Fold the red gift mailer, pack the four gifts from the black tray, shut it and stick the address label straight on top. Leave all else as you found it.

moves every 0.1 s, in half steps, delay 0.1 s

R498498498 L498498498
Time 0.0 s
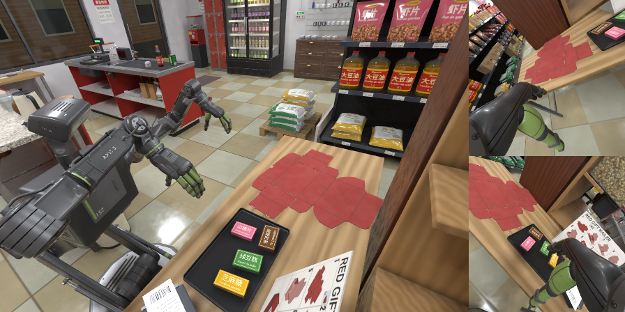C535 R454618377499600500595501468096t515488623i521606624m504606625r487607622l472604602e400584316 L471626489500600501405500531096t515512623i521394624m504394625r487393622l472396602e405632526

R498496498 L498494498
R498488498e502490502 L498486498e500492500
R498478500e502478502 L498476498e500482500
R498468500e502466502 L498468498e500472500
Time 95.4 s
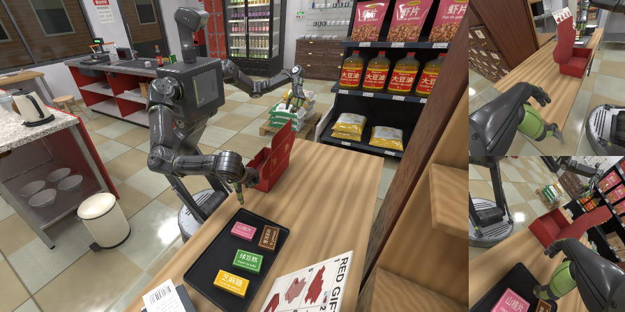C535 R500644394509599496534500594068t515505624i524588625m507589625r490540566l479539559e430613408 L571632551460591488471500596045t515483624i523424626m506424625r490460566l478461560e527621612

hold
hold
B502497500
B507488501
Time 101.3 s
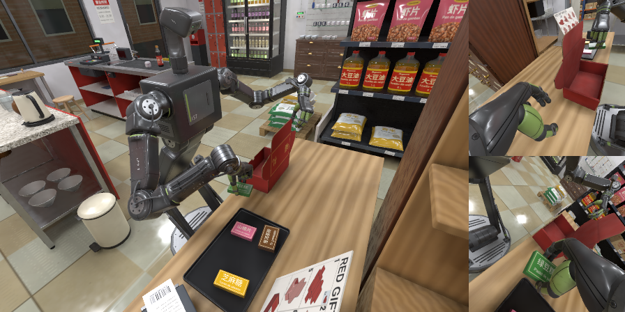C535 R495645407507600496533501594049t515514624i524578625m507579625r490541556l478541551e422630372 L569632505460591487470500595045t515483624i523424626m506424625r490460566l479461560e524621566

R541498615502512498500
R556498609500514498500
R567498602501516496500
R573500599501518496500
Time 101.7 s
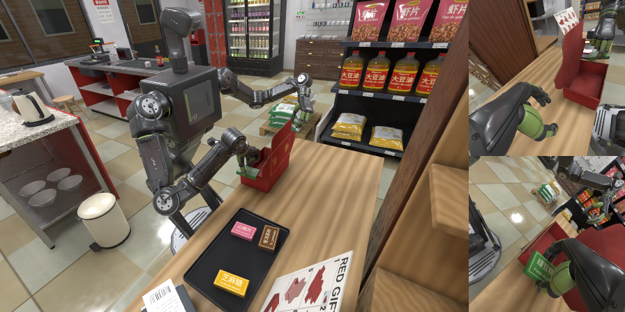C535 R505645433507600496541501591049t515514624i524578625m507578625r490543556l478542551e437635382 L569632505460591487470500595045t515483624i523424626m506424625r490460566l479461560e524621566

R575500599501518496500e583496556
R575500599501518496500e581488558
R572500595501516496500
R556500576500510498500
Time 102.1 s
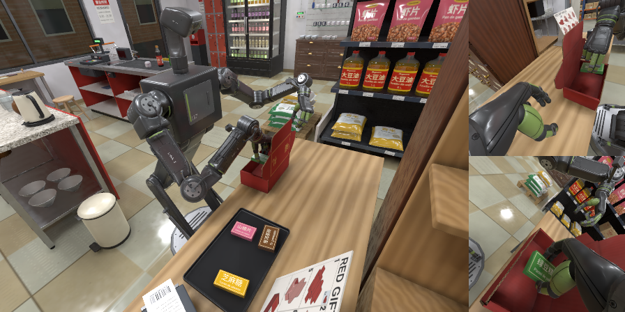C535 R522646455508600494553501585049t515514624i524578625m507578625r490543556l478542551e455635395 L569632505460591487470500595045t515483624i523424626m506424625r490460566l479461560e524621566

R537500552
R519500523
R505498505
hold
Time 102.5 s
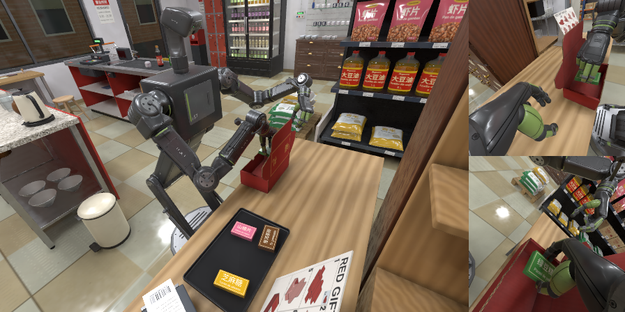C535 R530646465508599494555501583049t515514624i524578625m507578625r490543556l478542551e464633404 L569632505460591487470500595045t515483624i523424626m506424625r490460566l479461560e524621566

hold
hold
hold
R496498497
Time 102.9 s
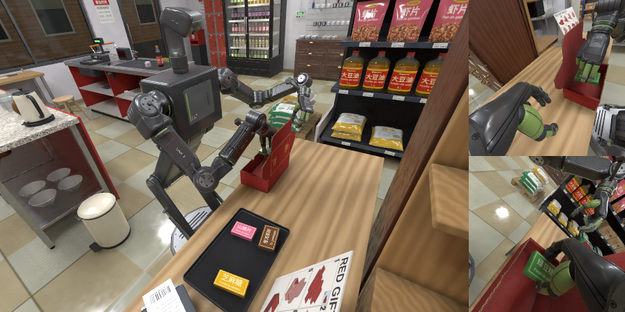C535 R530646465508599494555500583049t515514624i524578625m507578625r490543556l478542551e464633404 L569632505460591487470500595045t515483624i523424626m506424625r490460566l479461560e524621566

hold
hold
hold
R505534491
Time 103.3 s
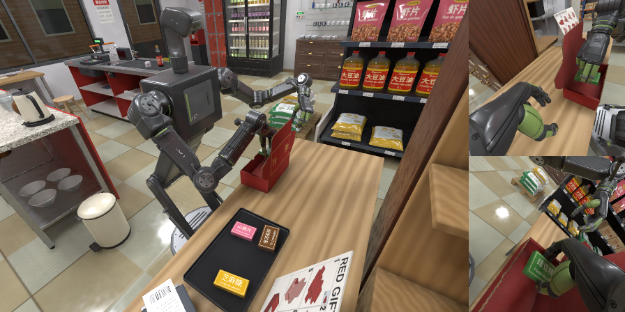C535 R530646464509599494555500583049t515514624i524578625m507578625r490543556l478542551e464633404 L569632505460591487470500595045t515483624i523424626m506424625r490460566l478461560e524621566

R510570483
R506586487
R501582496
R498564500t502512499
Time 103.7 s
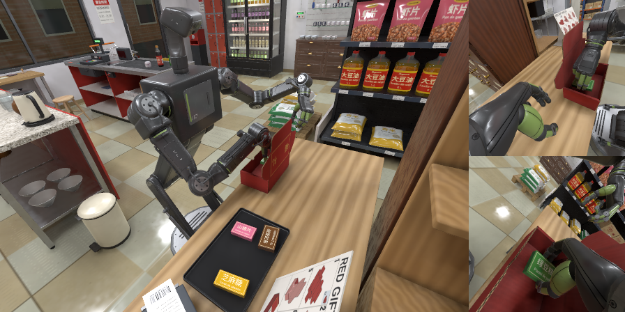C535 R532661462508599494555501583049t515514624i524578625m507578625r490543556l478542551e459637404 L569632505460591487470500595045t515483624i523424626m506424625r490460566l478461560e524621566

R496542501
R498522500
R498510498
hold
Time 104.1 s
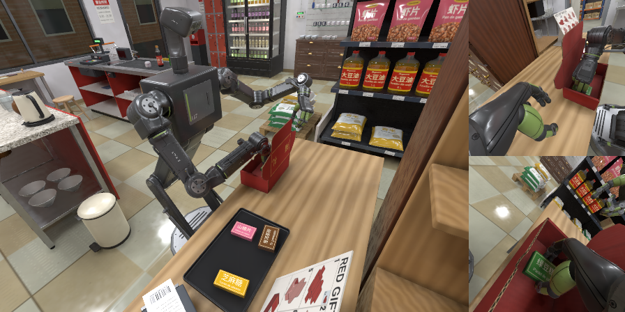C535 R532669462509599494555500583049t516514624i524578625m507578625r490543556l478542551e455640404 L569632505460591487470500595045t515483624i523424626m506424625r490460566l479461560e524621566

hold
R498498500500500500500
hold
hold
hold
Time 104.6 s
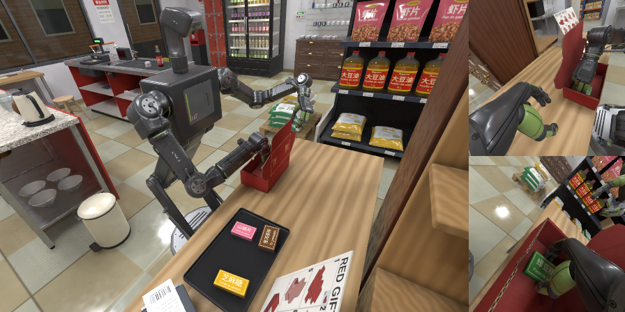C535 R532669462509599494555500583049t516514625i524578625m507578625r490543556l478542551e455640404 L569632505460591487470500595045t515483624i523424626m506424625r490460566l479461560e524621566

R498498500
hold
R498498500
Rt500513499i500495500m499495499
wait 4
Rt500510499i500495500m500496499
Rt500504500i500498500m500498500
Rt500499500i500501500m500501500
Rt500497500i500503500m500503500
Rt500496500i500505500m500505500
Rt500494500i500507500m500507500r500500503l500500502
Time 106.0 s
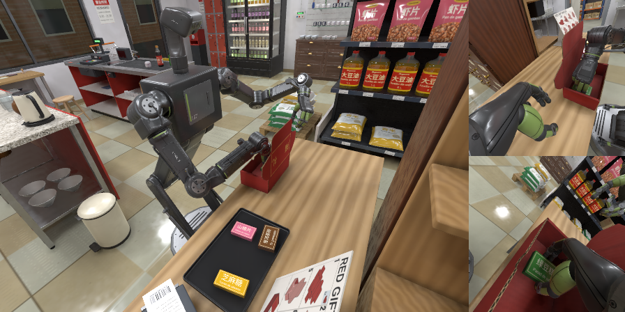C535 R532669462509599494555500583053t516512625i524580626m506580625r490543556l478542551e456640404 L569632505460591487470500595045t515483624i523424626m506424625r490460566l479461560e524621566

Rt500496500i500505500m500505500r500499504l501498505
Rr500498507l500499503
Rl501498505
R496494499r500500503
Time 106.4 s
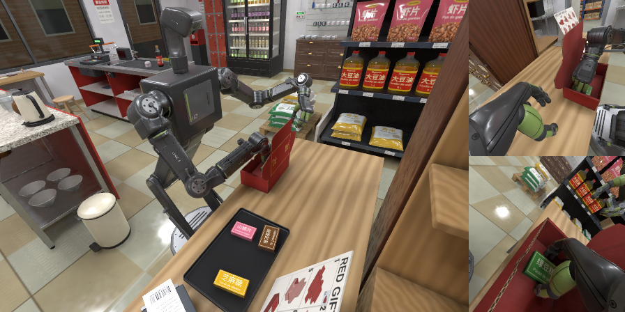C535 R532669462509599494555500583064t516507625i524586626m506586625r490542560l478540555e456640404 L569632505460591487470500595045t515483624i523424626m506424625r490460566l478461560e524621566

R496486497t500501500r500500502
R496458499r500500502l500500502
R492426499
R480406487
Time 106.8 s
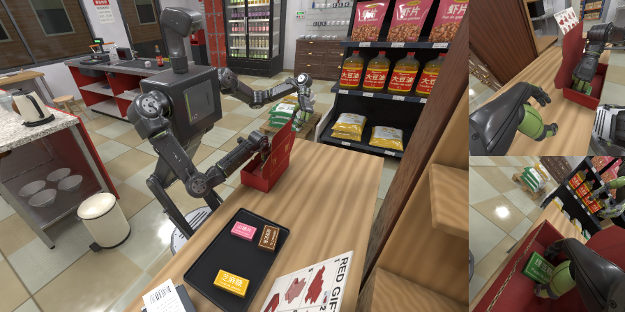C535 R531665462509599494555500583064t515507625i524586626m506586625r490541565l478539558e457639404 L569632505460591487470500595045t515483624i523424626m506424625r490460566l478461560e524621566

R462404468500498502500r500499501
R444434438500494502500
R430470411500492502500
R421492400502494502500
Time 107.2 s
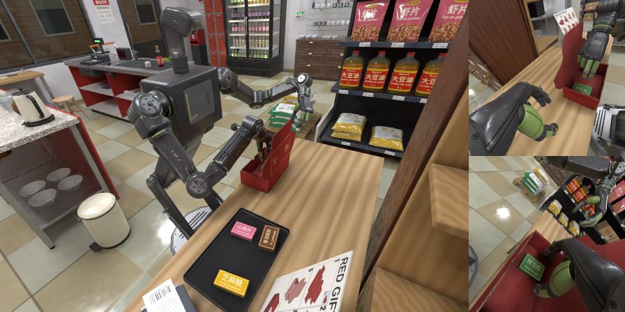C535 R524647455509599494554500584063t516508625i524586626m506586625r490540566l478539559e457634396 L569632505460591487470500595045t515483624i523424626m506424625r490460566l479461560e524621566

R419496398502494502500
R419496398499492504500e410492437
R421496398499492504500e405486442
R428500395501492504500e403476444
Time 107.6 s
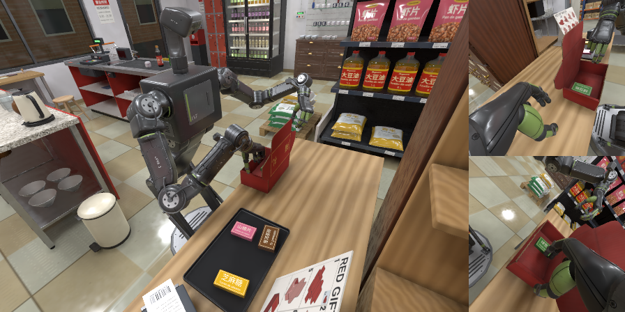C535 R507645433508600496549500587063t516508625i524586626m506586625r490540566l478539559e438634380 L569632505460591487470500595045t515483624i523424626m506424625r490460566l479461560e524621566

R437502388502492502500e406468451
R460506381
R483510376498500500500
R497512374496500497500
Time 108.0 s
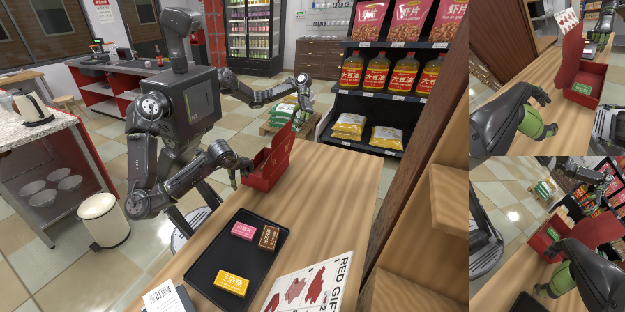C535 R495645409507600497545499589063t516508625i524586626m506586625r490540566l478539559e418628370 L569632505460591487470500595045t515483624i523424626m506424625r490460566l478461560e524621566

R501512377
R501510391498500498500
R501508409
R500504445
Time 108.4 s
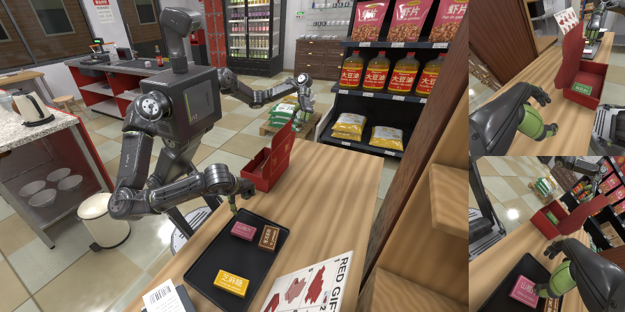C535 R495648382509600496545499589063t516508625i524586626m506586625r490540566l478539559e412622365 L569632505460591487470500595045t515483624i523424626m506424625r490460566l479461560e524621566

R498500484498500500500
hold
hold
hold
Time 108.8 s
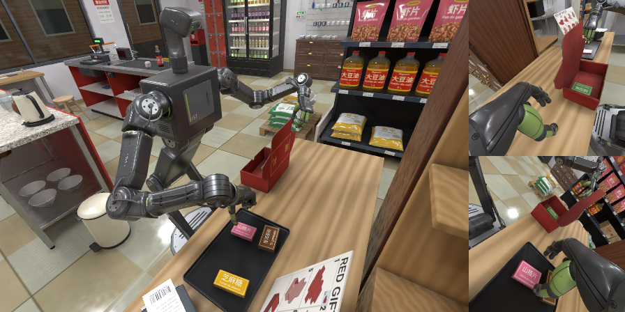C535 R495649375509599496545500589063t516508625i524586626m506586625r490540566l478539559e412620364 L569632505460591487470500595045t515483624i523424626m506424625r490460566l478461560e524621566

hold
R500538498
R503574496
R500578498
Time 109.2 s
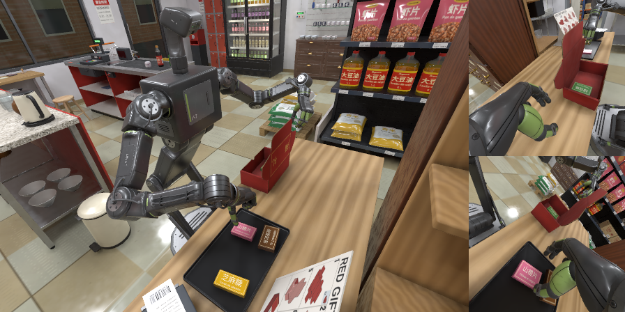C535 R495652375509599495545500589063t516508625i524586626m506586625r490540566l478539559e412621365 L569632505460591487470500595045t515483624i523424626m506424625r490460566l479461560e524621566

R498564498
R498550500
R500536500
R498520500
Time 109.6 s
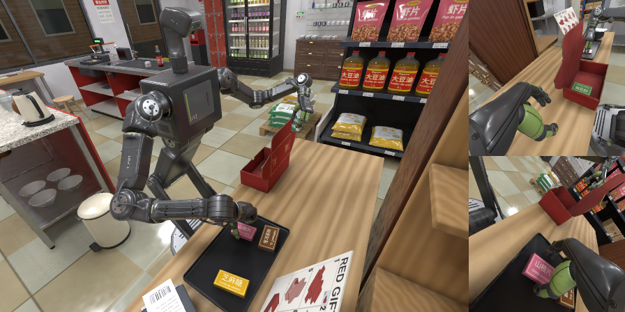C535 R496667375509599496545500589063t516508625i524586626m506586625r490540566l478539559e411626368 L569632505460591487470500595045t515483624i523424626m506424625r490460566l478461560e524621566

hold
hold
R498498500t499503500i500496500m500495500
R498496500
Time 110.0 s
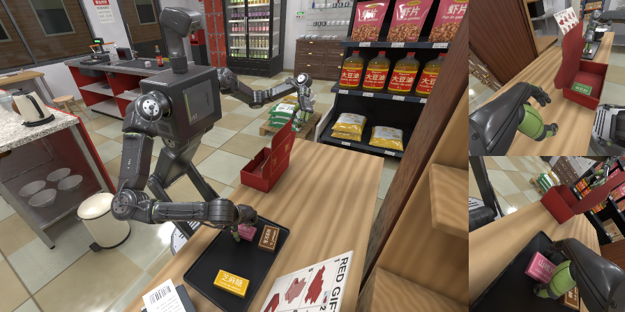C535 R496670375510599496545499589063t516508625i524586626m506586625r490540566l478539559e411627369 L569632505460591487470500595045t515483624i523424626m506424625r490460566l478461560e524621566

Rt500503500m500495500
R498496500t500503500i500495500m500495500
Rt500503500i500495500m500495500
Rt500503500i500495500m500495500
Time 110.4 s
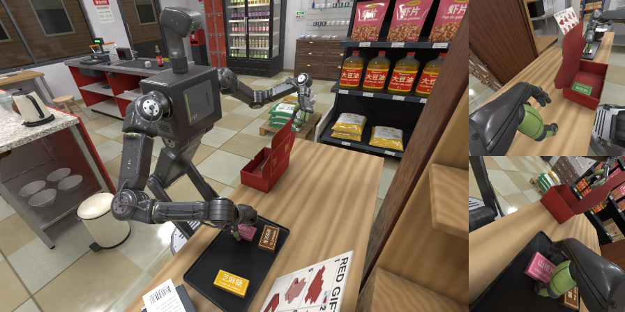C535 R496669375509599495545500589053t515511625i524581626m506579625r490540566l478539559e412626369 L569632505460591487470500595045t515483624i523424626m506424625r490460566l479461560e524621566

Rt500504500i500495500m500495500
Rt500504500i500495500m500495500
Rt500499500i500495500m501500500
Rt500502500i500499500m500499500
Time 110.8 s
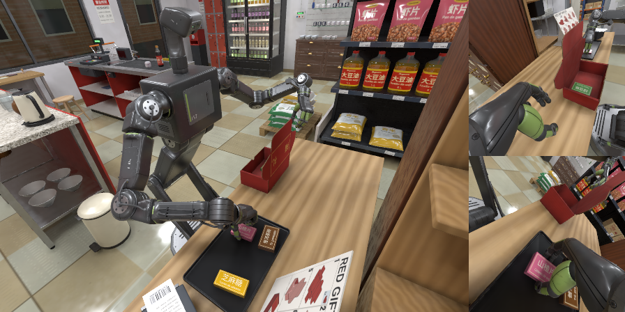C535 R496669375509599495545500589047t515513625i524575626m506575626r490540566l478539559e412626369 L569632505460591487470500595045t515483624i523424626m506424625r490460566l479461560e524621566

Rt500507499i499498499m500497499r500500499l501500499
Rt501513498i499496499m500494498r500500497l501500497
Rt501513498
Rt501513498i500493499m500493498r500500497
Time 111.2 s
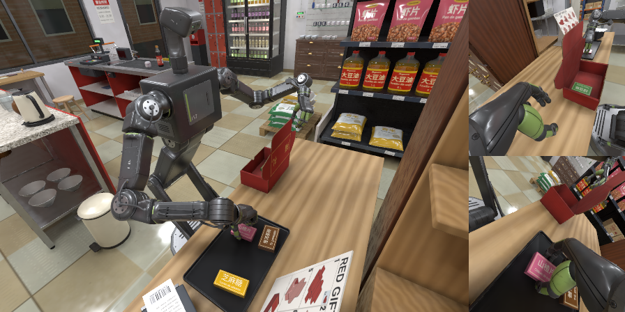C535 R496669375509599495545500589045t515514624i523575625m506575625r490540564l479539557e412626369 L569632505460591487470500595045t515483624i523424626m506424625r490460566l479461560e524621566

Rr500500497l501501498
R498492500t500512499l501501498
R498448502r500500497l500501498
R497400508
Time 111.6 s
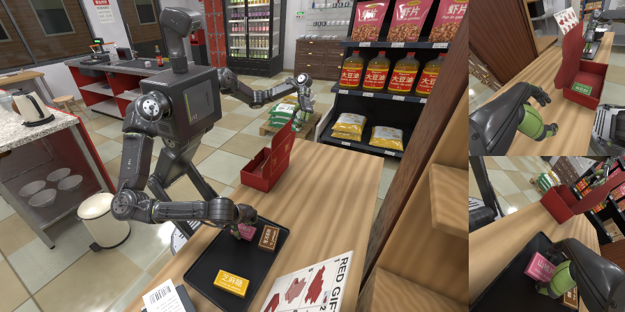C535 R496668375509599496545500589045t515514624i524574625m507575625r490540561l479540555e412626369 L569632505460591487470500595045t515483624i523424626m506424625r490460566l479461560e524621566

R495394538r500501497l500500498
R494412572502498502500
R492444602501498504500i499494499r500501498l500501498
R492474618501500504500
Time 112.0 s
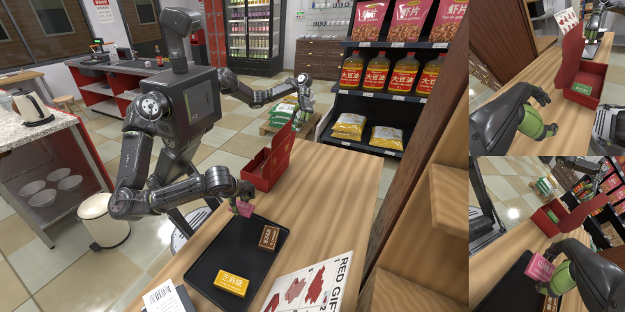C535 R495647386509600495544500590045t515514624i524574625m507574625r490541558l478541553e413622365 L569632505460591487470500595045t515483624i523424626m506424625r490460566l478461560e524621566

R499490625r500501498l500501498
R509494624e548538533
R528496619502504500500
R545496613502510498500r500502499
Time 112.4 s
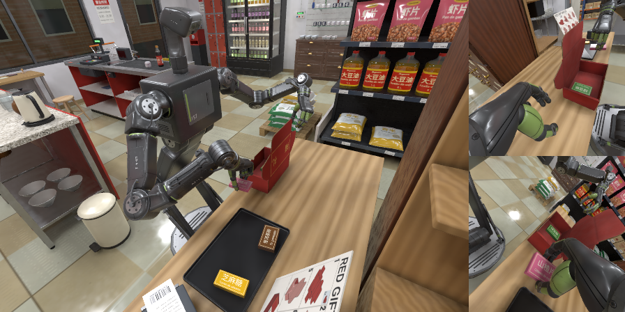C535 R496645413507600496545501589045t515514624i524574625m507574625r490542556l478542551e420627370 L569632505460591487470500595045t515483624i523424626m506424625r490460566l478461560e524621566

R562498606501512496500
R571500601501512496500
R575500597501512496500
R572500591499510496500e585510568
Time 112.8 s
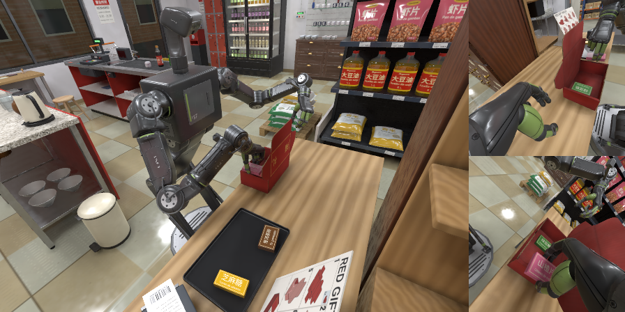C535 R511645437508600495552500585045t515514624i524574625m507574625r490543555l478542551e440634381 L569632505460591487470500595045t515483624i523424626m506424625r490460566l479461560e524621566

R545500557e554506548
R514500518
hold
hold
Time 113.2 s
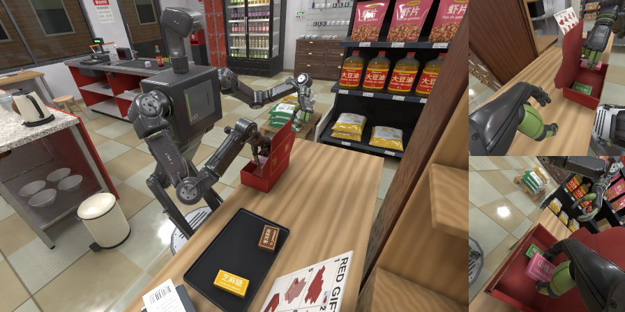C535 R520646447509599493555501583045t515514624i524574625m507574625r490543555l478542551e452635391 L569632505460591487470500595045t515483624i523424626m506424625r490460566l478461560e524621566

R496498497
hold
R500516498
R505550493
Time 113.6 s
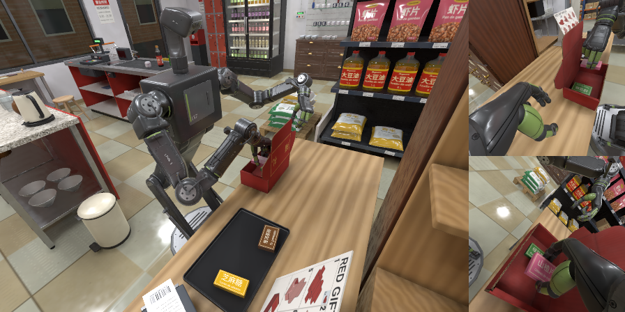C535 R520646447509599494555500583045t515514624i524574625m507574625r490543555l478542551e452635391 L569632505460591487470500595045t515483624i523424626m506424625r490460566l478461560e524621566

R505578491
R501588494
R498578498
R498556500
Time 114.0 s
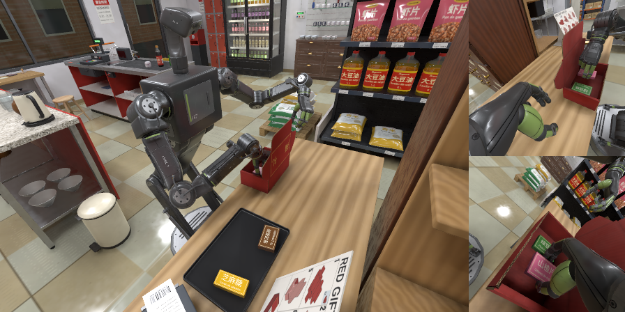C535 R521664445508599494555501583045t515514624i524574625m507574625r490543555l478542551e445639392 L569632505460591487470500595045t515483624i523424626m506424625r490460566l479461560e524621566

R498532500
R498514500
hold
R496500499
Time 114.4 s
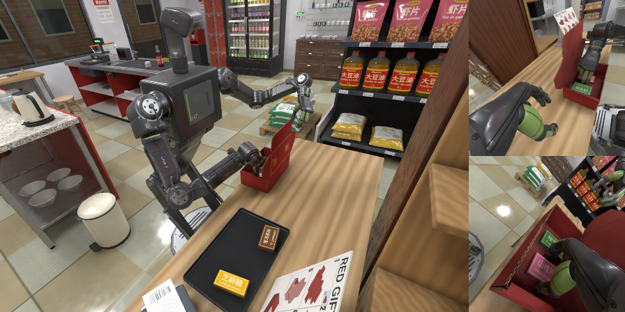C535 R521670445509599494555500583045t515514624i524574625m507574625r490543555l478542551e442641393 L569632505460591487470500595045t515483624i523424626m506424625r490460566l479461560e524621566

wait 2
Rt501507500i500497500m500497500
Rt500501500i500499500m500499500
Rt500498500i500502500m500502500
Rt500496500i500504500m500504500
Rt500493500i500509500m500509500r500499502l500499501
Rt500495500i500511500m500508500r500498504l500498504
Rt500499500i500511500r500497505l501498506
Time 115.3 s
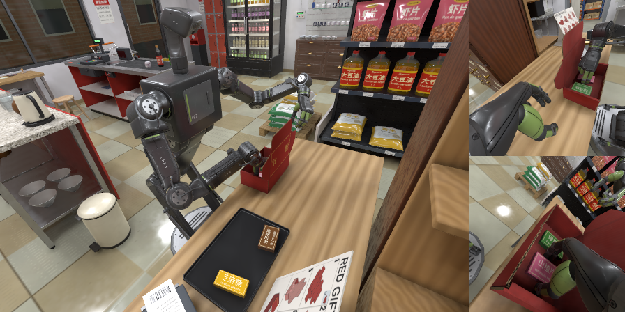C535 R521670445509599494555500583057t515508625i524580625m507581625r490543556l478541551e442641393 L569632505460591487470500595045t515483624i523424626m506424625r490460566l479461560e524621566

Rr500499506l500500504
R498494500i500504500r500499503l500500502
R498484500r500500502l500500502
R498464502i500498500r500500502
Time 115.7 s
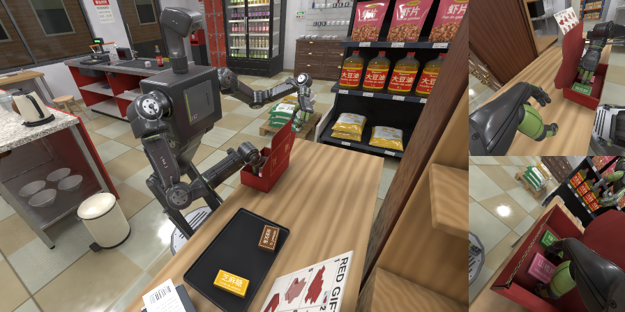C535 R520670445509599494555500583063t515509625i524589625m507584625r490540562l478540556e442641393 L569632505460591487470500595045t515483624i523424626m506424625r490460566l478461560e524621566

R496438501i500496500
R487416494i500496500r500500502l501500502
R471402480r500500502
R452416455502494502500e493476463
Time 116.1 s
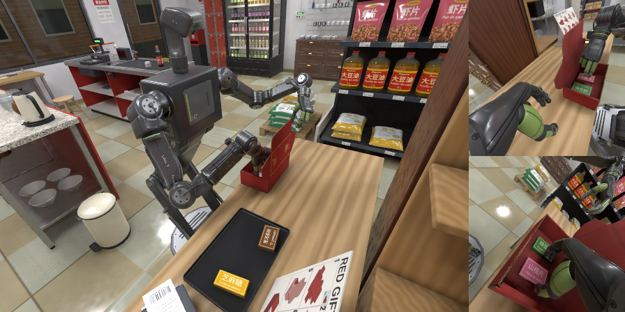C535 R519655445509599494555500583061t514509625i524585625m507584625r490540565l479540558e446638390 L569632505460591487470500595045t515483624i523424626m506424625r490460566l479461560e524621566

R434452426502486502500l500499501e455480447
R420480406501482504500e424480437
R417492400501480504500
R424496396501482504500
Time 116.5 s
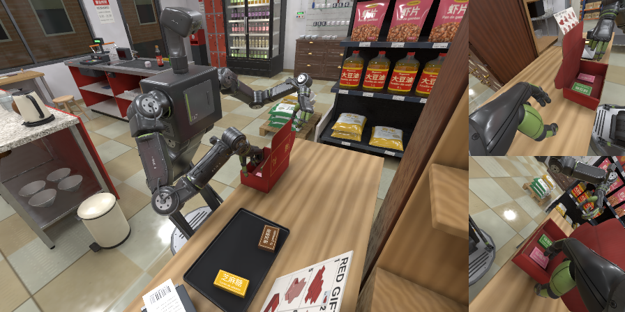C535 R504645428508600496546500589061t514509625i524585625m507584625r490540566l479539560e437633379 L569632505460591487470500595045t515483624i523424626m506424625r490460566l478461560e524621566

R439500390499486504500
R456502383500490502500
R471504377
R481506374498500500500
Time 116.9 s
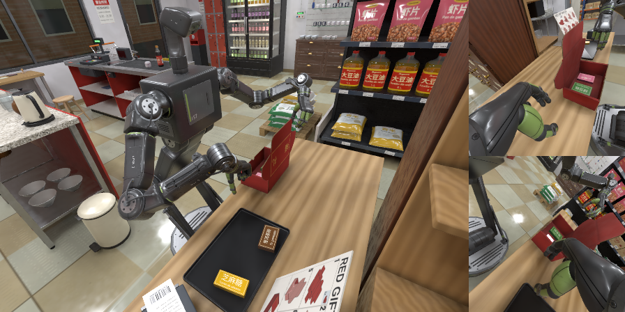C535 R493645404507600497538500593061t514509625i524585625m507584625r490540566l479539560e418625368 L569632505460591487469500595045t515483624i523424626m506424625r490460566l479461560e524621566

R485506373
R485506373
R485504375498500498500
R485504375
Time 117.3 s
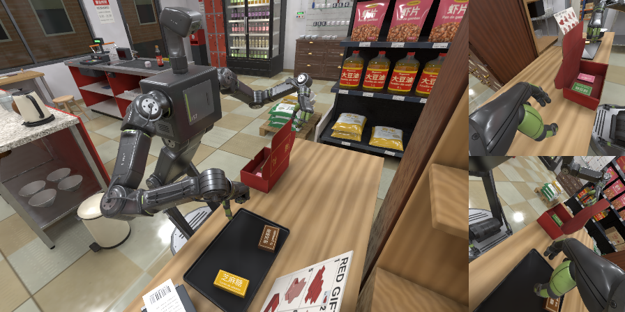C535 R490647375508600497538500593061t514509625i524585625m507584625r490540566l479539560e410618363 L569632505460591487470500595045t515483624i523424626m506424625r490460566l479461560e524621566

R485506375
R487506375498500500500
R487504375
R487504387496500499500
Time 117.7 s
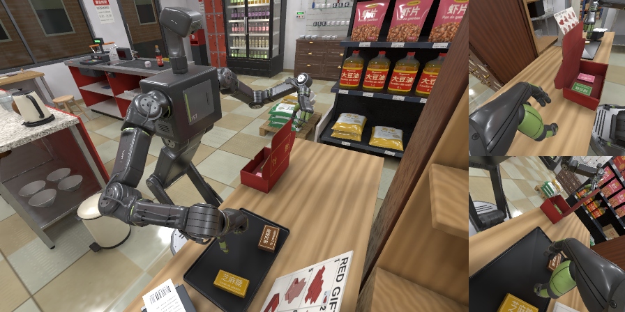C535 R487648347509600497538499592061t514509625i524585625m507584625r490540566l479539560e412613360 L569632505460591487470500595045t515483624i523424626m506424625r490460566l479461560e524621566

R490504410
R492502440
R496500473
R499498496498500500500
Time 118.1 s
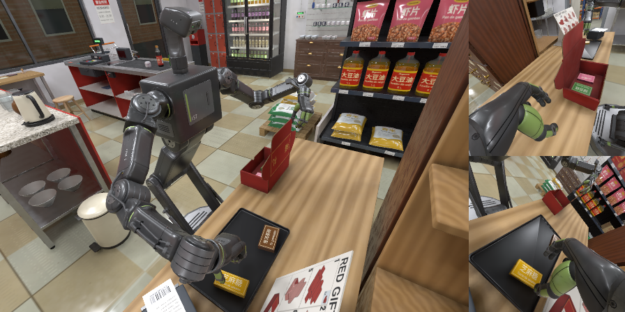C535 R485649330510599497538499592061t514509625i524585625m507584625r490540566l479539560e421608357 L569632505460591487470500595045t515483624i523424626m506424625r490460566l478461560e524621566

R500498502
hold
R500516502
R499552504
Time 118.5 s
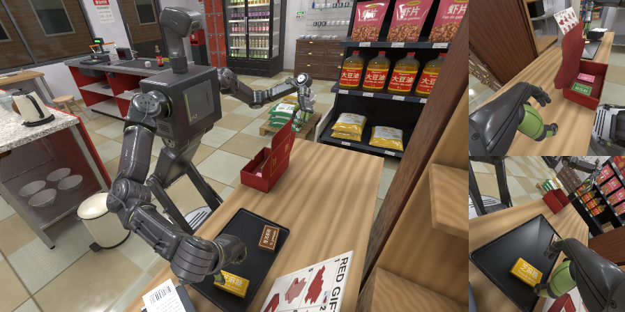C535 R485649330510599496538500592061t514509625i524585625m507584625r490540566l479539560e421608357 L569632505460591487470500595045t515483624i523424626m506424625r490460566l479461560e524621566

R497576506500502500500
R497572504
R498558502
R500544502
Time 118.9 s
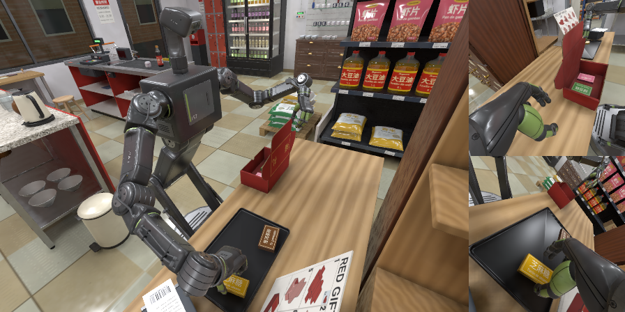C535 R485664330510599496539500592061t514509625i524585625m507584625r490540566l479539560e422612359 L569632505460591487470500595045t515483624i523424626m506424625r490460566l478461560e524621566

R500530502
R498514500
hold
Ri500499500
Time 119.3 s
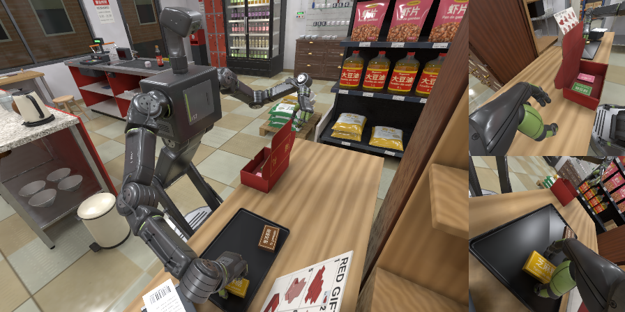C535 R485670331510599496539500592061t514509625i524585625m507584625r490540566l479539560e424614361 L569632505460591487470500595045t515483624i523424626m506424625r490460566l479461560e524621566

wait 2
R498500500t501504500i500494500m500495500
R498496502
Rt500504500m500495500
Rt500504500i500495500m500495500
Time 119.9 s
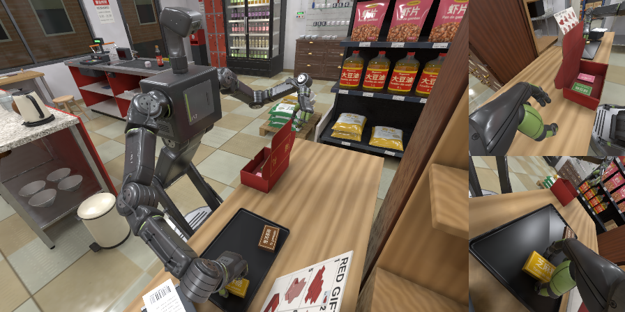C535 R485669331510599496539500592053t515512625i524580625m507580625r490540566l479539560e424614361 L569632505460591487470500595045t515483624i523424626m506424625r490460566l479461560e524621566

Rt500504500i500495500m500495500
Rt500504500i500495500m500495500
Rt500504500i500496500m500495500
Rt500504500i500496500m500495500
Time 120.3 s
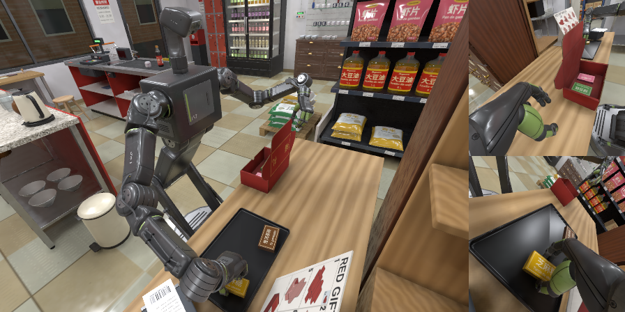C535 R485669331510599496539500592044t515516625i524575625m507575625r490540566l479539560e423614361 L569632505460591487470500595045t515483624i523424626m506424625r490460566l478461560e524621566

Rt500500499i500496500m499500500
Rt500501499i500501500m500499499
R498498500t500506499i500499500m500497499l500500499
Rt501511499i500497500m500495499r500500497l501500498
Rt501513498i499495499m500494498l501500497
